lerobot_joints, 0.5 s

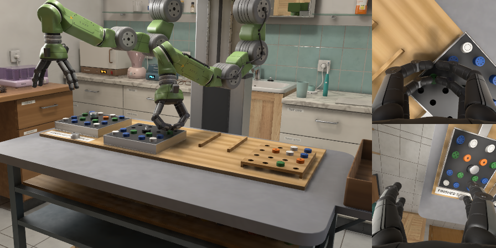R joints 18 22 65 26 119 149 -4, 578 -366 172, 0 0 -100, -26 97 0, 126, tips 18 -74 147, 18 74 147, -18 74 147, -18 -74 147. L joints -21 -5 52 66 114 129 -76, 544 107 62, 26 25 -93, 71 -70 1, 3, tips 18 10 130, 18 -9 130, -18 -10 133, -18 11 133. Torso joints 699. Base. Camera 1613 719 390, -86 -45 -24, -47 88 3
{"right_j1.pos": 18.4, "right_j2.pos": 21.9, "right_j3.pos": 65.4, "right_j4.pos": 25.6, "right_j5.pos": 119.1, "right_j6.pos": 148.8, "right_j7.pos": -4.2, "right_grip.pos": 100, "right_thumb_x.pos": 18.4, "right_thumb_y.pos": -73.8, "right_thumb_z.pos": 146.7, "right_index_x.pos": 18.4, "right_index_y.pos": 73.7, "right_index_z.pos": 146.7, "right_middle_x.pos": -18.4, "right_middle_y.pos": 73.7, "right_middle_z.pos": 146.7, "right_ring_x.pos": -18.4, "right_ring_y.pos": -73.7, "right_ring_z.pos": 146.7, "left_j1.pos": -20.7, "left_j2.pos": -5.2, "left_j3.pos": 52.4, "left_j4.pos": 65.6, "left_j5.pos": 114.4, "left_j6.pos": 128.7, "left_j7.pos": -75.9, "left_grip.pos": 3, "left_thumb_x.pos": 18.4, "left_thumb_y.pos": 10.0, "left_thumb_z.pos": 130.5, "left_index_x.pos": 18.4, "left_index_y.pos": -9.3, "left_index_z.pos": 130.5, "left_middle_x.pos": -18.4, "left_middle_y.pos": -9.8, "left_middle_z.pos": 132.7, "left_ring_x.pos": -18.4, "left_ring_y.pos": 10.7, "left_ring_z.pos": 132.8, "t1.pos": 698.8, "forward.pos": 0.0, "left.pos": 0.0, "turn_left.pos": 0.0}

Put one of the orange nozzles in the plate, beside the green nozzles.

{"right_j1.pos": 18.5, "right_j2.pos": 21.5, "right_j3.pos": 66.1, "right_j4.pos": 25.6, "right_j5.pos": 118.9, "right_j6.pos": 149.1, "right_j7.pos": -4.5, "right_grip.pos": 100, "right_thumb_x.pos": 18.4, "right_thumb_y.pos": -73.8, "right_thumb_z.pos": 146.7, "right_index_x.pos": 18.4, "right_index_y.pos": 73.6, "right_index_z.pos": 146.7, "right_middle_x.pos": -18.4, "right_middle_y.pos": 73.6, "right_middle_z.pos": 146.7, "right_ring_x.pos": -18.4, "right_ring_y.pos": -73.6, "right_ring_z.pos": 146.7, "left_j1.pos": -13.1, "left_j2.pos": -13.0, "left_j3.pos": 61.7, "left_j4.pos": 69.9, "left_j5.pos": 111.2, "left_j6.pos": 133.8, "left_j7.pos": -88.2, "left_grip.pos": 22, "left_thumb_x.pos": 18.4, "left_thumb_y.pos": 22.4, "left_thumb_z.pos": 131.5, "left_index_x.pos": 18.4, "left_index_y.pos": -21.7, "left_index_z.pos": 130.5, "left_middle_x.pos": -18.4, "left_middle_y.pos": -23.2, "left_middle_z.pos": 131.5, "left_ring_x.pos": -18.4, "left_ring_y.pos": 23.0, "left_ring_z.pos": 131.4, "t1.pos": 698.8, "forward.pos": 0.3, "left.pos": 0.1, "turn_left.pos": 0.0}
